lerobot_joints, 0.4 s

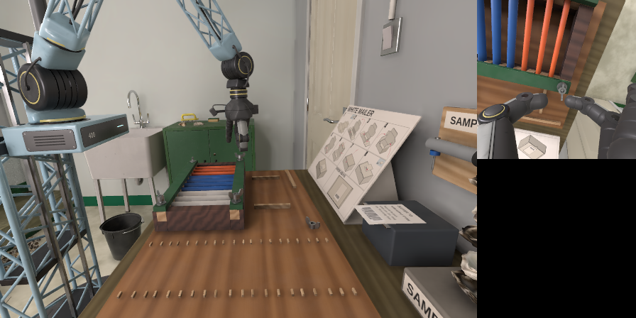R joints 26 36 37 117 -36 38 -61, 632 39 120, 0 0 -100, -11 99 0, 28, tips 0 -27 158, 30 125 157, 0 24 160, -30 125 157. Torso joints 566. Camera 596 -820 322, 3 96 -27, 100 -4 -5
{"j1.pos": 26.1, "j2.pos": 36.3, "j3.pos": 37.3, "j4.pos": 117.3, "j5.pos": -36.0, "j6.pos": 38.0, "j7.pos": -61.1, "grip.pos": 18, "thumb_x.pos": 0.0, "thumb_y.pos": -26.9, "thumb_z.pos": 157.9, "index_x.pos": 30.3, "index_y.pos": 124.7, "index_z.pos": 156.8, "middle_x.pos": 0.0, "middle_y.pos": 24.3, "middle_z.pos": 160.1, "ring_x.pos": -30.3, "ring_y.pos": 125.0, "ring_z.pos": 156.7, "t1.pos": 565.7}

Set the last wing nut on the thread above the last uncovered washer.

{"j1.pos": 33.1, "j2.pos": 39.1, "j3.pos": 35.9, "j4.pos": 111.8, "j5.pos": -35.2, "j6.pos": 40.2, "j7.pos": -62.7, "grip.pos": 18, "thumb_x.pos": 0.0, "thumb_y.pos": -26.8, "thumb_z.pos": 158.0, "index_x.pos": 30.3, "index_y.pos": 124.3, "index_z.pos": 157.2, "middle_x.pos": 0.0, "middle_y.pos": 23.7, "middle_z.pos": 160.1, "ring_x.pos": -30.3, "ring_y.pos": 124.8, "ring_z.pos": 157.0, "t1.pos": 566.0}
